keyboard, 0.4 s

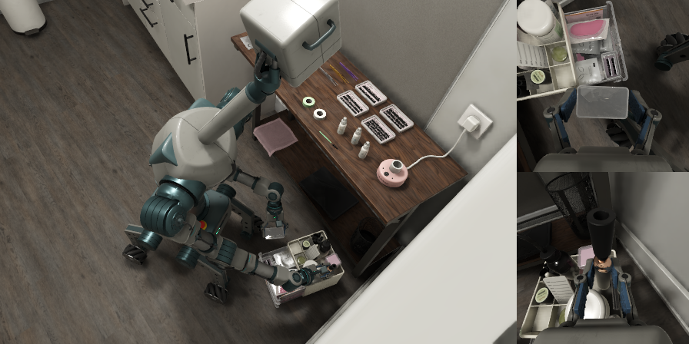R 344 1527 512, 79 49 38, 34 17 -93, 26. L 120 1520 666, 5 87 -49, -99 -1 -11, 84. Base. Camera 1772, 3 84 55, 100 -3 0

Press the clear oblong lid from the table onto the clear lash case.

R> a2 r1 w7 k4 l2 x2 L> x5
